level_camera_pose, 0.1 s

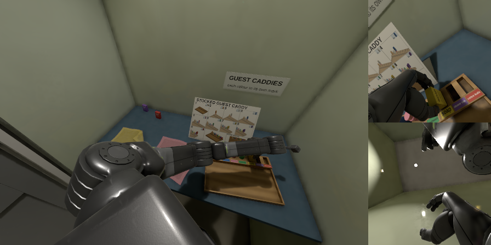R 363 246 -108, 68 -55 48, -54 -82 -17, 50, tips 15 14 124, 24 79 125, 6 80 125, -10 40 66, -22 39 59. L 395 598 399, 0 100 -2, -18 -2 -98, 40, tips 15 -14 125, 24 -70 126, 6 -70 126, -10 -43 56, -22 -42 51. Base. Head 48 43. Camera 688, 0 68 74, 100 0 0
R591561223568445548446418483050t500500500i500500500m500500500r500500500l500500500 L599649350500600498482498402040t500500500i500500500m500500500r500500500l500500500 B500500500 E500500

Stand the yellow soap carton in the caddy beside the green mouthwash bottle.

Ri500500499 L599650350500600498482498402025t500490499i500505499m501505498
